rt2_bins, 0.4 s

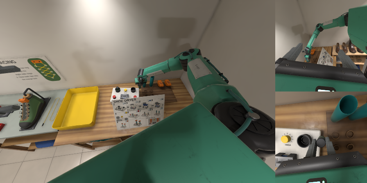R 686 -351 140, 28 -8 -96, -25 -97 0, 26. L 430 203 662, -10 -99 -11, -92 13 -37, 110. Base. Head -27 52. Camera 123 -34 858, 55 -28 -79, -46 -89 0

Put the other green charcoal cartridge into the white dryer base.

0 144 175 137 128 128 133 203 128 129 128 128 128 128 0 128 128 128 128 128
